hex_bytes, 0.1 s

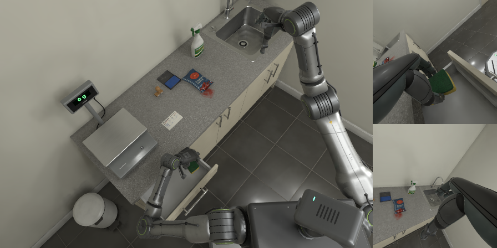R 257 670 735, -14 97 18, -3 -19 98, 114, tips 18 -13 147, 25 124 148, 5 125 149, -15 125 145, -33 123 122. L -43 1349 432, 1 100 1, -79 2 -62, 51, tips 19 -18 149, 25 -87 150, 5 -86 149, -15 -83 145, -33 -83 130. Camera 2248, -5 89 46, 100 6 0

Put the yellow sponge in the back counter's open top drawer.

80080080080080080000080080080080080080080080080080080080080080080081A87F8F07EF7FC80BB01800800800800800800800800800800800800800800800
